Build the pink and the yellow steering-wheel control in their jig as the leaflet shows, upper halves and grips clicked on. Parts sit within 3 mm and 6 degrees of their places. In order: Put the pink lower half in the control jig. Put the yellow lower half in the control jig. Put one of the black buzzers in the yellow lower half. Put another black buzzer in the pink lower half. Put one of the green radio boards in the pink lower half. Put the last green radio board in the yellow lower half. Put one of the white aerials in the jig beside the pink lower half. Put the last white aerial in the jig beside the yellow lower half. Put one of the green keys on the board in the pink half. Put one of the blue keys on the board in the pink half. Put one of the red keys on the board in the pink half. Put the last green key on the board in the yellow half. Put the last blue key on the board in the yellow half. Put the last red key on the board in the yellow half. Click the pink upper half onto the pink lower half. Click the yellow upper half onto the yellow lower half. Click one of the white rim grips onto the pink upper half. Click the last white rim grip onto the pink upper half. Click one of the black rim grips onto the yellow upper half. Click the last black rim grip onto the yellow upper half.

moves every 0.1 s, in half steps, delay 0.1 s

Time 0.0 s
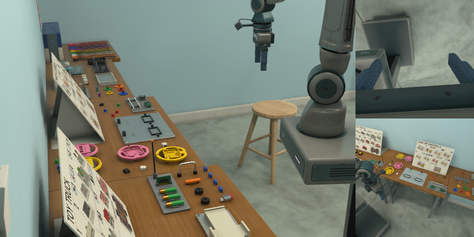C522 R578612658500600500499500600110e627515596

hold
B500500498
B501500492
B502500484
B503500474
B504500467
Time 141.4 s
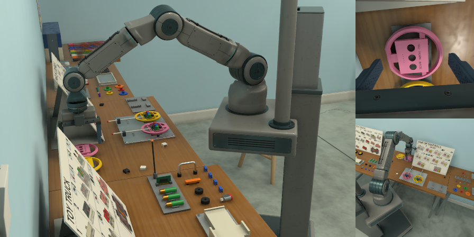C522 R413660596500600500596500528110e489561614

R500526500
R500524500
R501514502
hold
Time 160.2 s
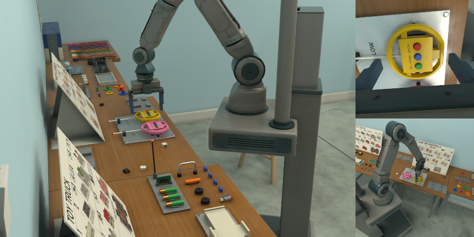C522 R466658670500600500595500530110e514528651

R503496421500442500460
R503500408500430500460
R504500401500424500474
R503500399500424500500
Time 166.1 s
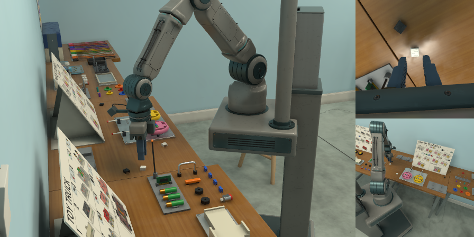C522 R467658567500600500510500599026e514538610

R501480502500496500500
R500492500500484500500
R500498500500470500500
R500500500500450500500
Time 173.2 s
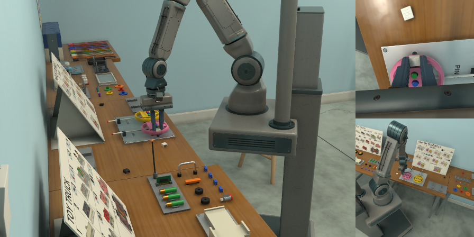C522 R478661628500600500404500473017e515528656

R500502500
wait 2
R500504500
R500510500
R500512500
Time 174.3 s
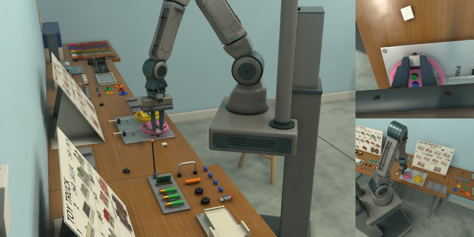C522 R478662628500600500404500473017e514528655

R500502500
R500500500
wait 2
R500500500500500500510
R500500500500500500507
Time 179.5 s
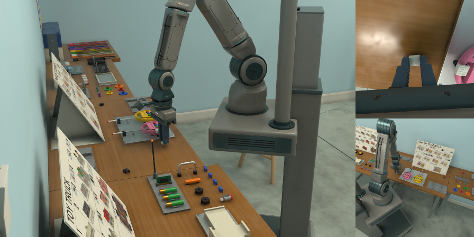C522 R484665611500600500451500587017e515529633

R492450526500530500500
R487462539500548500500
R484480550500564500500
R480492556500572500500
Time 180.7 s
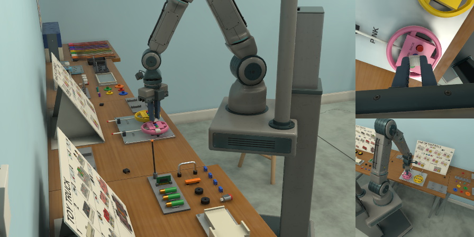C522 R474656642500600500576500565017e523524642

R485502547500560500500
R488506536500544500500
R494512520500526500500
R497514508
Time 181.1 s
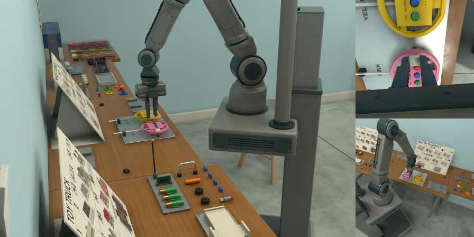C522 R472657651500600500595500530017e520525643

R499510503501502502500
hold
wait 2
R502502499
R502506499500502500500
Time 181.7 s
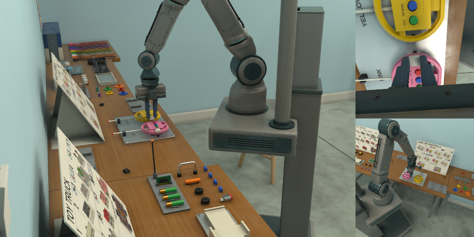C522 R471658652499600500596501528017e518526643

R502510499
R502512499
R502510499
R500508500
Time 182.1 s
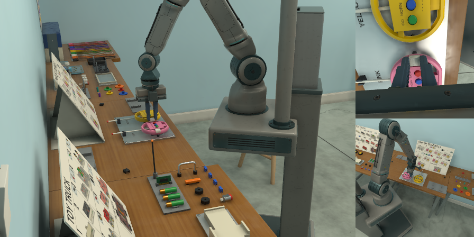C522 R472660651500600500596500527017e517527643

R500506500
hold
hold
hold
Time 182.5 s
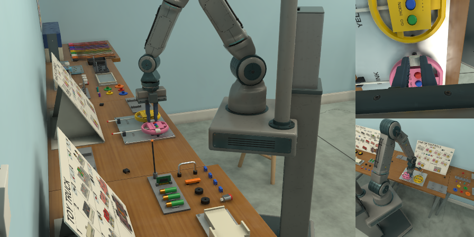C522 R472662651499600500596501527017e516527643

R500504500
R500510500
R500512500
R500514500
hold
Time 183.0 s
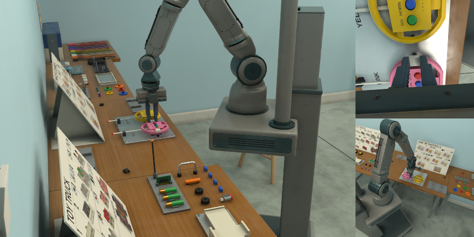C522 R472662651499600500596501527017e516527643

hold
R500508500
R500504500
R500502500
R500500500
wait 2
R500500500499500498510
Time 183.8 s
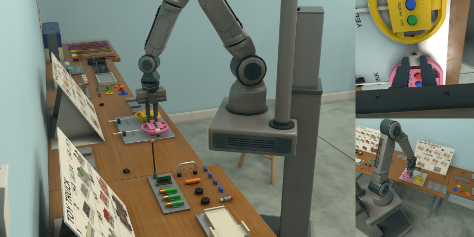C522 R472662651500600500596500527017e516528643

R500500500499500498507
R500500500500500500500
hold
hold
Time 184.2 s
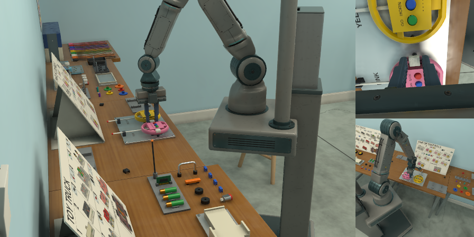C522 R472662651500600500596500527024e515528643

hold
R500492500
R500482500
R498474492500494500500
R497474479500486500503
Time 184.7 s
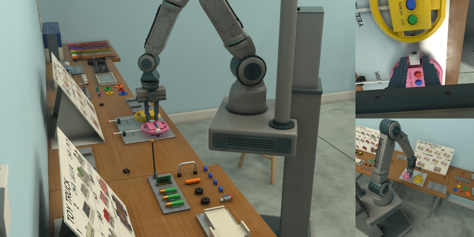C522 R472660651500600500596500527024e517527643

R492482455500472500500
R487492435500458500500
R483498413500444500500
R482500400500436500500
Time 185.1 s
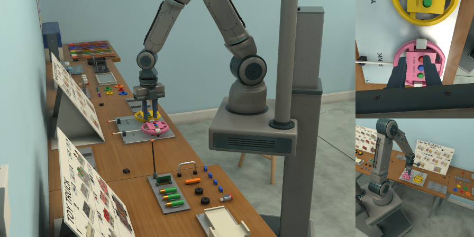C522 R470656643500600500589500545027e520525641

R481500394500432500500
R481500394500432500500
R481500394500432500500
R481500394498432501500
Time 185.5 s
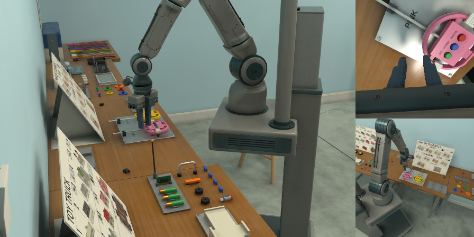C522 R466656622500600500559500581027e517528634

R479500395498432501500
R479500395498432501500
R481500394500432500500
R481500394500432500500
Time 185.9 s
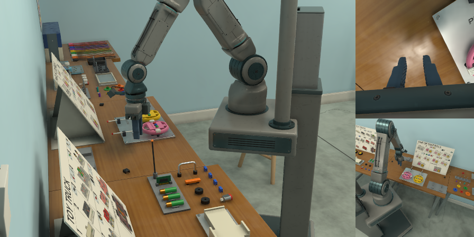C522 R461656600500600500513500599027e512532627

R480502397498432501500
R481504398498434501500
R482514405500438500500
R484522415500446500500
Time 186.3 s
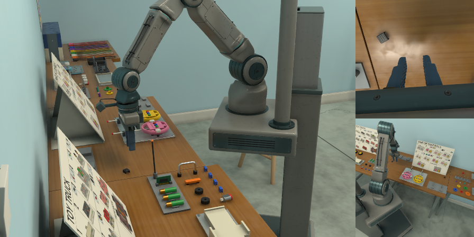C522 R457657578500600500464500593027e506539620

R489524439498460501500
R494518463498474501500
R497510484
hold
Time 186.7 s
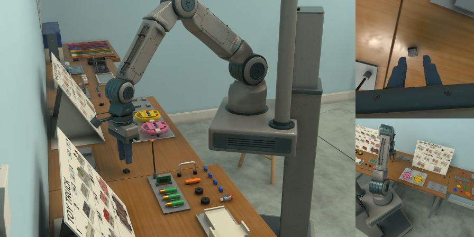C522 R454661564500600500437500578027e500547614

hold
hold
hold
R501506502
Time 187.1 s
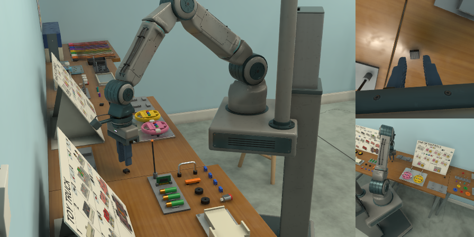C522 R454662563500600500436500577027e500548613

R501514502
R501524502500498500500
R502530499
R502526499
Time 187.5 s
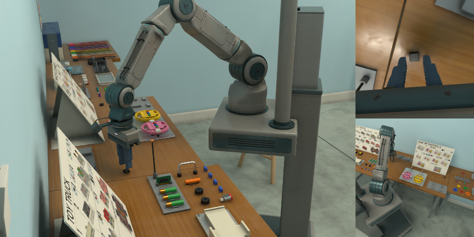C522 R454665564500600500436500577027e499549613

R500518500
hold
hold
hold
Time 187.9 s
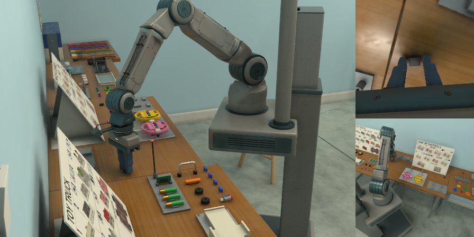C522 R454668563500600500436500577027e498551612

R500500500500500500487
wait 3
R500500500500500500495
hold
hold
R501492502500500500490
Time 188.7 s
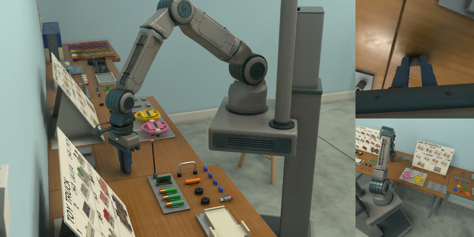C522 R454668563500600500436500577017e498551612

R501480502500502500500
R502460508500506500500
R502448519500510500500
R506450541500524500500
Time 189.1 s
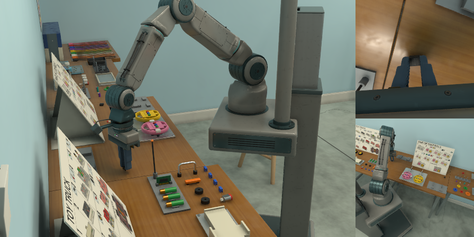C522 R454664564500600500437500578017e499549613

R509462566500538500500
R513478589500552500500
R515490603500560500500
R514498610501564497500
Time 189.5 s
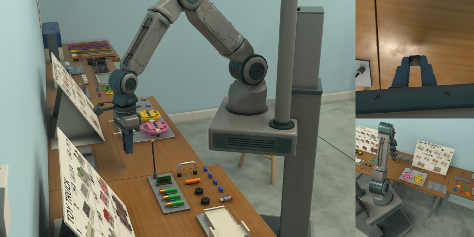C522 R456656577500600500459500591017e506539620

R514500610501566497500
R514500610502566499500
R517498611500564500500
R517498611500564500500
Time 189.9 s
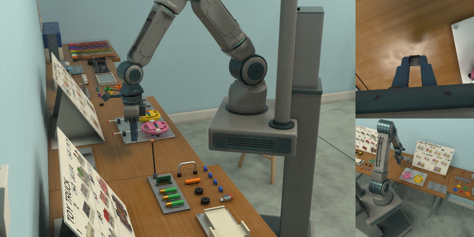C522 R460656600500600500505500600017e511532628

R517500611502566499500
R516500610502566499500
R514500610500564500500
R514500610500564500500
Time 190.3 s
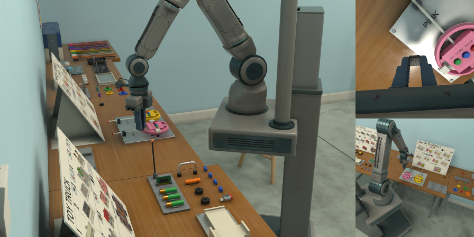C522 R463656623500600500551500586017e516528635

R516500610502564499500
R515500608502564499500
R515500603500560500500
R512502587500550500500
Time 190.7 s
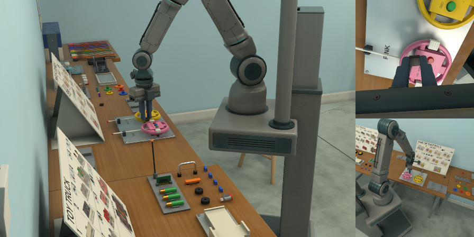C522 R467656645500600500584500554017e518526642

R510506564502536499500
R505512535502520499500
R502514514500508500500
R500510504
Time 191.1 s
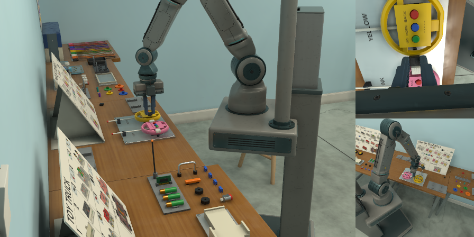C522 R469657659500600500596500529017e518526647

hold
hold
hold
R499502498
R499506498500502500500
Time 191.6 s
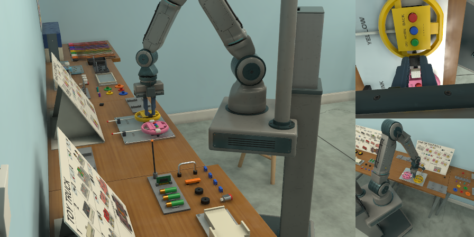C522 R469658660500600500596500528017e516527647

R501510497
R502512499
R500510500
R500508500
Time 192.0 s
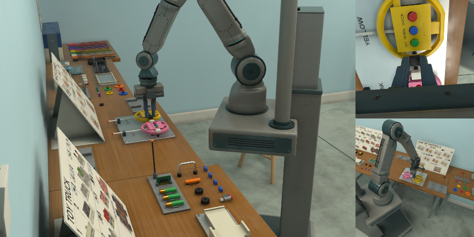C522 R469661659500600500596500527017e515528647

R500506500
hold
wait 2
R500506500
R500510500
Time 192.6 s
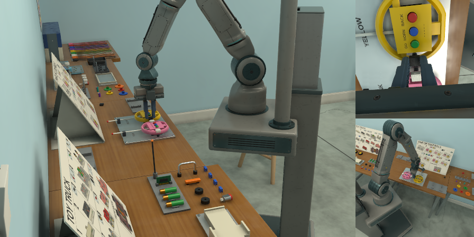C522 R469662659500600500596500527017e514528647

R500512500
R500514500
R500514500
hold
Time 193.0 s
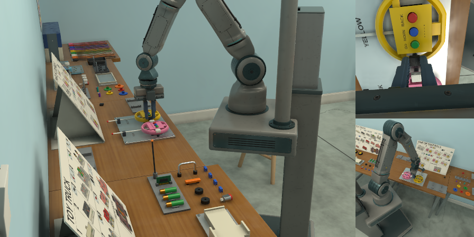C522 R469662660500600500596500527017e514529647

R500508500
R500504500
R500502500
R500500500
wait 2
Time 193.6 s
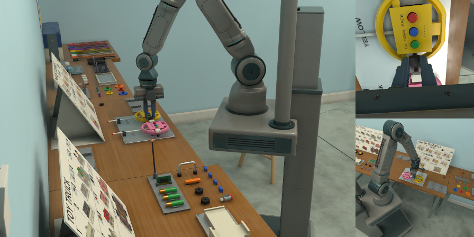C522 R469662660500600500596500527017e514529647

R500500500500500500510
R500500500500500500507
hold
hold
hold
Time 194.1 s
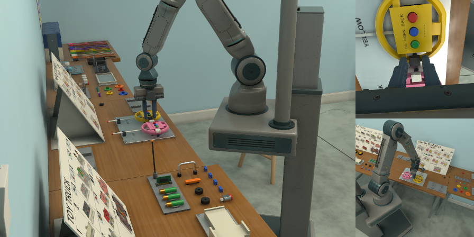C522 R469662659500600500596500527024e514528647

hold
R500490500
R501480502
R493474508
R483474519500502500503
R461482540500506500500
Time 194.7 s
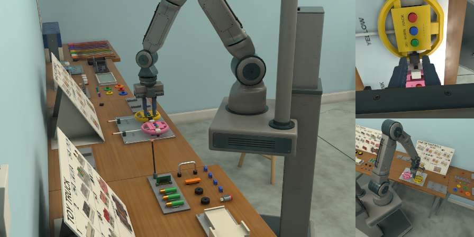C522 R469658660500600500596500527024e516527647

R446494559500508500500
R431502574500508500500
R424502582500510500500
R421500586500510500500e450538544
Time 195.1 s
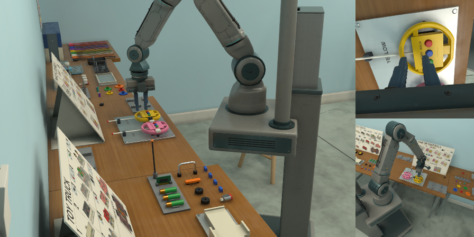C522 R458656671500600500597500523024e511530651

R421500586500510500500
R421500586500510500500
R421500586501510502500
R421500586501510502500
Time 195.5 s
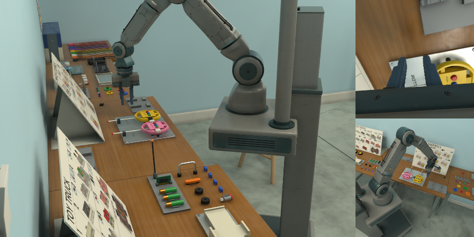C522 R442656689501600500599499515027e500539660

R421500586501510502500
R420502584500510500500
R420504584500510500500
R426514581501510502500
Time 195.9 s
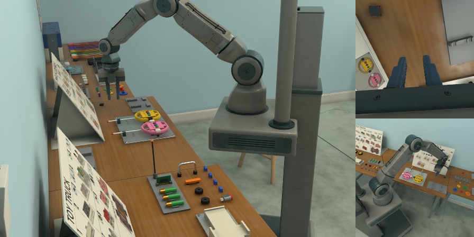C522 R426656707501600500600499508027e490552669

R435522573501510502500
R451524552
R467522533501504502500
R484512514
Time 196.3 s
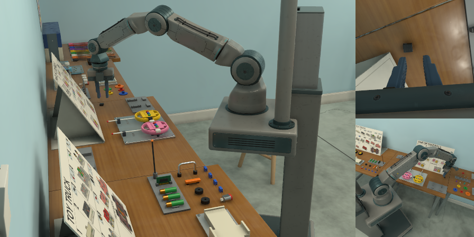C522 R412660722501600500600499501027e482571679

R496504506
hold
hold
R499506498
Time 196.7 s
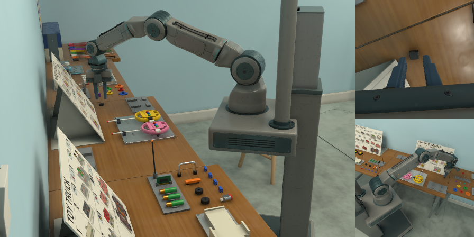C522 R410662724500600500600500500027e481574680

R499512498500498500500
R499524498
R500528500
R500526500
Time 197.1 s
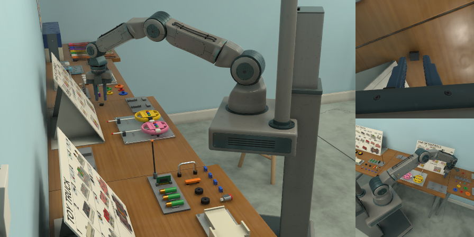C522 R410664724500600500600500501027e480575680

R500518500
R500510500
hold
hold
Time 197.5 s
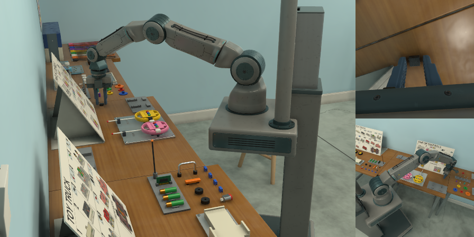C522 R410668724500600500600500501027e480578681

R500498500500500500487
hold
hold
hold
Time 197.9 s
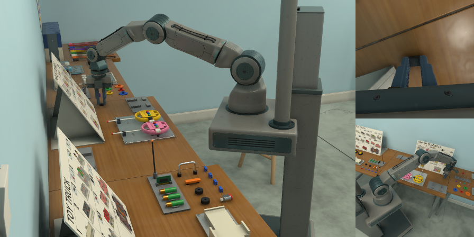C522 R410668724500600500600500501017e480578681

hold
R500500500500500500495
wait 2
R500490500500500500490
R500478500
R504460498500496500500
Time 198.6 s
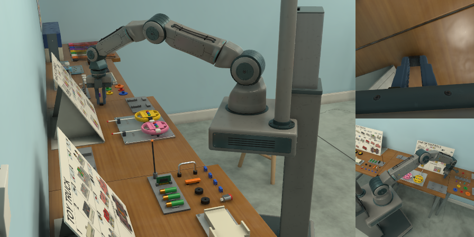C522 R410667724500600500600500501017e480577681

R506450495500488500500
R516452488500470500500
R526462479500454500500
R535478475500440500500
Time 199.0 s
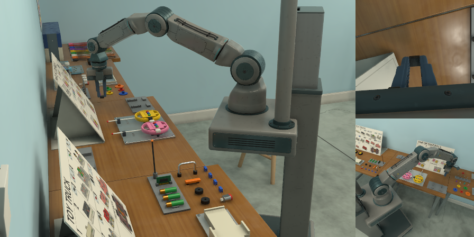C522 R413658722500600500599500516017e482570680

R537490471500430500500
R541498470500424500500
R540500468500424500500
R541500470500426500500
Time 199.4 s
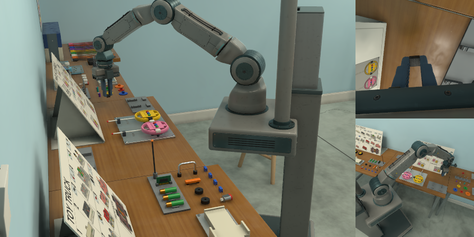C522 R420656716500600500578500563017e488559678

R541500470500426500500
R540498468500424500500
R540498468500424500500
R540500468500424500500
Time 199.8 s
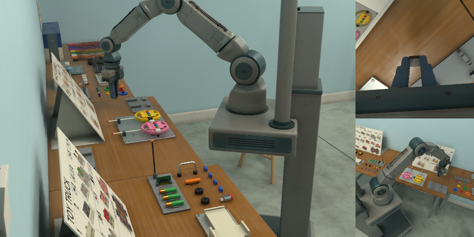C522 R429656710500600500534500594017e495550679

R541500470500424500500
R541498470500426500500
R541498470500426500500
R541500470500424500500
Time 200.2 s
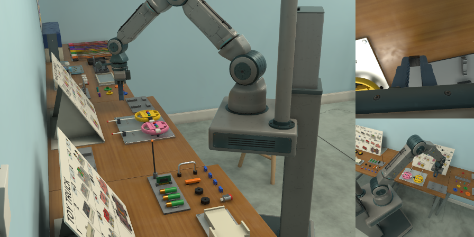C522 R437656703500600500480500598017e502544680

R540500468500424500500
R542500467500426500500
R540498468500426500500
R541500470500424500500
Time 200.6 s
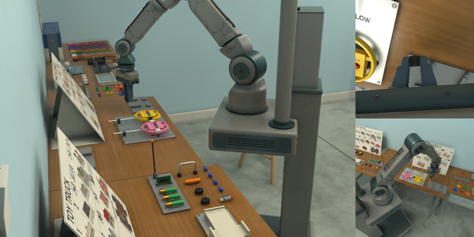C522 R446656696500600500432500573017e509539681

R541500470500424500500
R543500469500426500500
R540498468500426500500
R540500468500426500500
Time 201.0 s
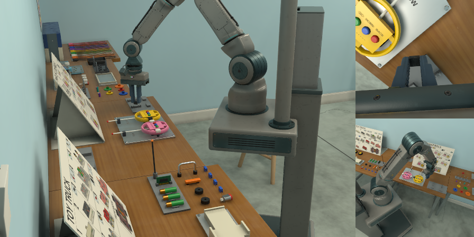C522 R454656690500600500404500527017e515535683

R537500471500430500500
R531502477500442500500
R523506483500456500500
R513510490500474500500
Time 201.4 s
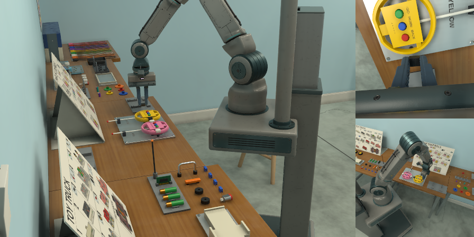C522 R461656684500600500402500480017e520533684

R506514495
R502510499500498500500
hold
hold
